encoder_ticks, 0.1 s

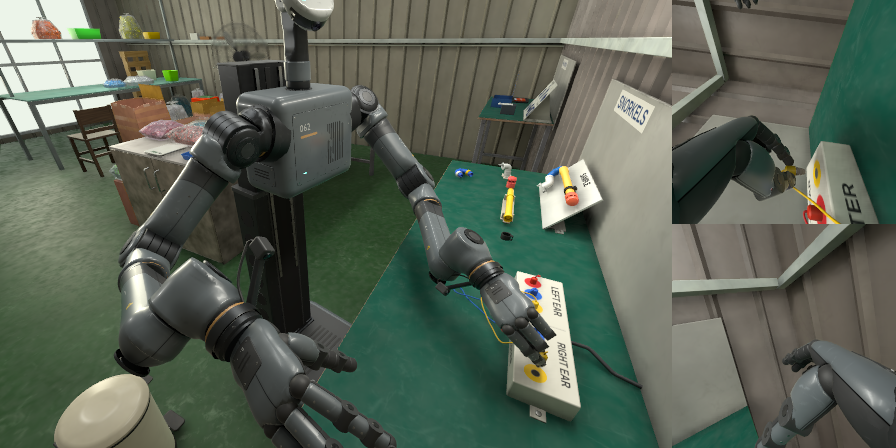R joints -14 45 31 103 -102 35 -154, 557 -455 243, 69 50 -52, 70 -64 32, 96, tips 17 -13 122, 29 106 123, 6 107 125, -18 107 121. L joints 46 11 -57 68 -22 -27 26, 711 -122 94, 78 4 -62, -35 85 -38, 0, tips 16 -33 124, 24 -56 125, 6 -44 67, -13 -42 60. Torso joints 631. Base. Camera 651 -610 559, -53 67 -51, 79 62 0
1887,2564,2400,3219,891,2445,293,96,17,-13,122,29,106,123,6,107,125,-18,107,121,2567,2176,1397,2817,1792,1741,2349,0,16,-33,124,24,-56,125,6,-44,67,-13,-42,60,631,0,0,2048

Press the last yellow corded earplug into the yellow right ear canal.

1887,2564,2400,3220,891,2445,293,96,17,-13,122,29,106,124,6,107,125,-18,107,121,2558,2161,1406,2788,1767,1761,2361,0,18,-39,122,24,-51,123,6,-44,67,-14,-42,60,631,0,0,2048
